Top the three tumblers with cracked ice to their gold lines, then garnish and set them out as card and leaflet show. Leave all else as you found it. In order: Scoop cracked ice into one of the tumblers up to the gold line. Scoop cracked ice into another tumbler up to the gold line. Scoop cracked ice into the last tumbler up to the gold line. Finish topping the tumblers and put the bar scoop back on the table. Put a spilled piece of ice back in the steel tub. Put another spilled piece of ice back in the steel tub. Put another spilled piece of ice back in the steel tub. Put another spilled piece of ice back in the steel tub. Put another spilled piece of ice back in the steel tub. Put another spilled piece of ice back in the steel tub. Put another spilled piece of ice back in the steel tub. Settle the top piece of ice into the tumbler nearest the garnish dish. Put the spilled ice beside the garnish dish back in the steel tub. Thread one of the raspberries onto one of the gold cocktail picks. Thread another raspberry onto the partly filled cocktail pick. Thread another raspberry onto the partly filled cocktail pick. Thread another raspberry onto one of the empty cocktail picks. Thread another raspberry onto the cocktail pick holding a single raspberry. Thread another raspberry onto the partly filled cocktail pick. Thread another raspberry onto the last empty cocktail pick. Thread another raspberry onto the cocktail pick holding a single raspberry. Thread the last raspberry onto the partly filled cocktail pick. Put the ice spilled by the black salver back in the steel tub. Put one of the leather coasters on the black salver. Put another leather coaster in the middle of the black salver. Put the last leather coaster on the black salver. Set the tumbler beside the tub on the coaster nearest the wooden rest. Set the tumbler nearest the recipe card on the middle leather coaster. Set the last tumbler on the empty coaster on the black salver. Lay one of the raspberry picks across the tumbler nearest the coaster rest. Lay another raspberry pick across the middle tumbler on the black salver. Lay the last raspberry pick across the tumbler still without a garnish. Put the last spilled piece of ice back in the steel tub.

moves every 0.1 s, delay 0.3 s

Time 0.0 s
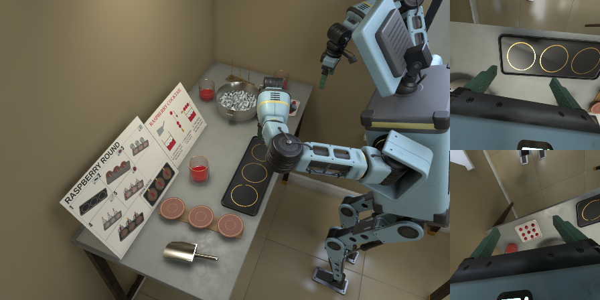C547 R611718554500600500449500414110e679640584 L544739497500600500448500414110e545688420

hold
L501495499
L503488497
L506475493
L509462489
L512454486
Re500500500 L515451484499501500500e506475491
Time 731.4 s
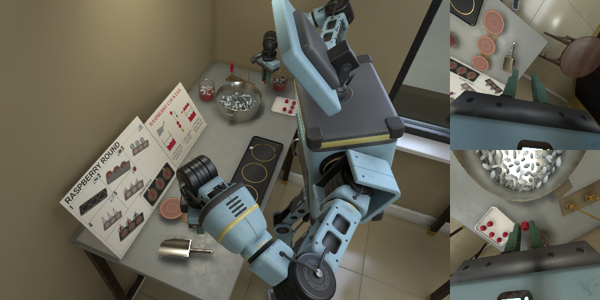C547 R552748596500600500437500578018e615653581 L485700364500600500500500400028e539665313

R471486536501498500500
R471490537501497501500
R471495537
R474500534500498500500
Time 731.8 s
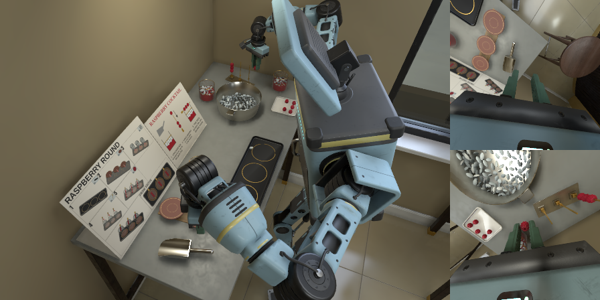C547 R538737613500600500434500575018e606659586 L485700364500600500500500400028e539665313

R481503526
R488504517
R495502508
hold
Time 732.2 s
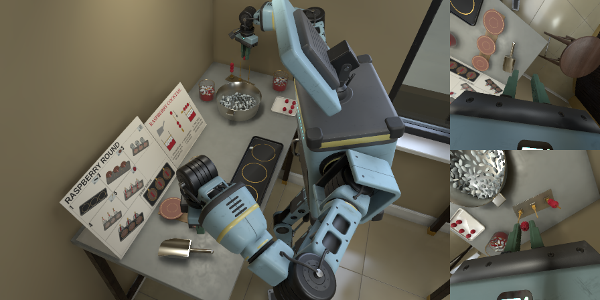C547 R527735627500600500432500573018e592670591 L485700364500600500500500400028e540665313

hold
hold
R500503501
R499506501
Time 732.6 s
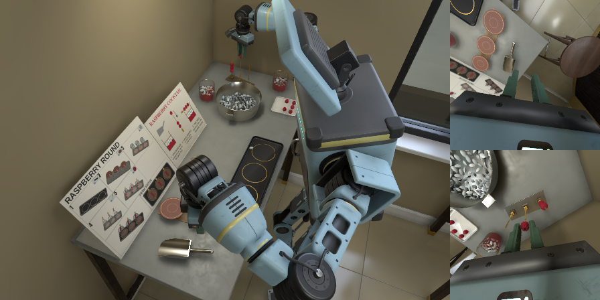C547 R522736633500600499431500573018e587674592 L485700364500600500500500400028e539665313

R499510500
R500512500
R500510500
R499508500
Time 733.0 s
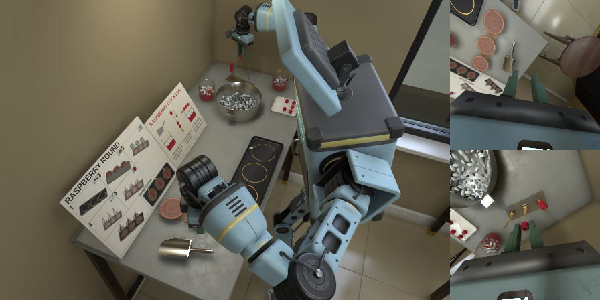C547 R522737633500600500431500573018e587675592 L485700364500600500500500400028e539665313

R499509500
R500512500
R500517500
R500522500
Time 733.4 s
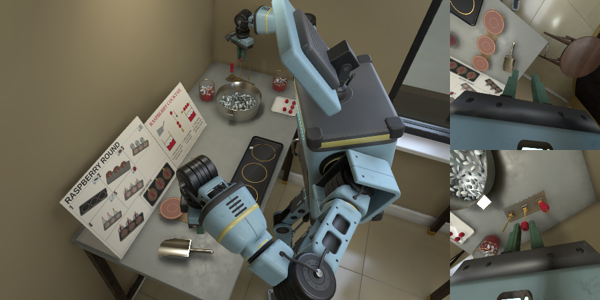C547 R522741633500600500431500573018e586675592 L485700364500600500500500400028e539665313

R500525500
R500526500
R500525500
R500521500
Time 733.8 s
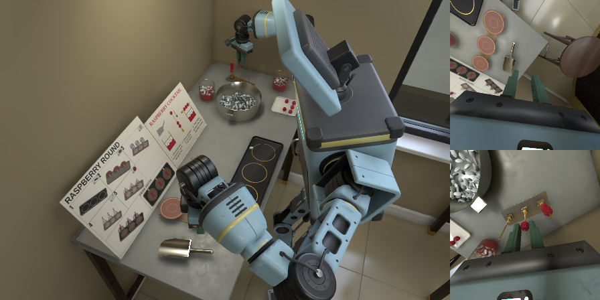C547 R522747633500600500431500573018e585677592 L485700364500600500500500400028e539665313

R500515500
R500509500
R500504500
hold
